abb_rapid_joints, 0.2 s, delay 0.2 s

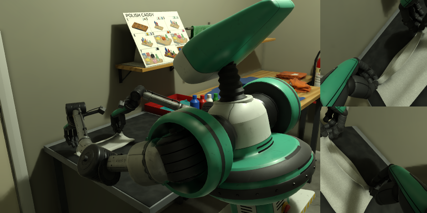R joints 77 17 -43 63 39 -71 14, 733 -114 845, 1 0 -100, 97 25 1, 0, tips 16 47 121, 20 61 126, 4 58 125, -13 53 122, -27 55 109. L joints 78 11 -39 55 39 -69 3, 744 88 846, 2 0 -100, -93 37 -2, 0, tips 17 -47 121, 22 -59 124, 4 -56 123, -12 -54 122, -28 -56 109. Torso joints 161. Base. Camera -290 663 1365, 66 -68 -30, -73 -69 -3
T_ROB_R: MoveAbsJ [76.7,16.8,-43.1,62.7,38.9,-70.8,13.5], vmax, fine, tool0;
T_ROB_R: g_MoveTo 0.0;
T_ROB_R: Set_thumb [16.2,47.3,121.0];
T_ROB_R: Set_index [19.7,60.5,125.9];
T_ROB_R: Set_middle [4.2,58.2,124.8];
T_ROB_R: Set_ring [-12.7,53.4,121.6];
T_ROB_R: Set_little [-27.4,55.0,109.4];
T_ROB_L: MoveAbsJ [78.2,10.7,-39.1,54.7,39.1,-68.8,3.1], vmax, fine, tool0;
T_ROB_L: g_MoveTo 0.0;
T_ROB_L: Set_thumb [16.7,-46.8,120.9];
T_ROB_L: Set_index [21.7,-58.6,124.4];
T_ROB_L: Set_middle [4.4,-55.8,123.0];
T_ROB_L: Set_ring [-12.3,-54.3,121.7];
T_ROB_L: Set_little [-28.0,-56.5,109.3];
Set_torso [160.8];
Set_base [0.0,0.0,0.0];

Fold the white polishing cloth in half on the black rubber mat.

T_ROB_R: MoveAbsJ [76.8,15.5,-43.3,58.7,38.6,-68.0,11.9], vmax, fine, tool0;
T_ROB_R: Set_thumb [18.8,65.1,112.0];
T_ROB_R: Set_index [19.7,43.0,119.3];
T_ROB_R: Set_middle [4.3,52.5,122.3];
T_ROB_R: Set_little [-27.3,55.4,109.4];
T_ROB_L: MoveAbsJ [78.9,8.9,-39.2,49.6,39.0,-65.6,1.3], vmax, fine, tool0;
T_ROB_L: Set_thumb [18.1,-62.4,112.5];
T_ROB_L: Set_index [20.4,-44.8,119.1];
T_ROB_L: Set_middle [4.8,-53.8,122.6];
T_ROB_L: Set_little [-27.9,-56.4,109.3];
Set_base [0.0,0.1,0.0];
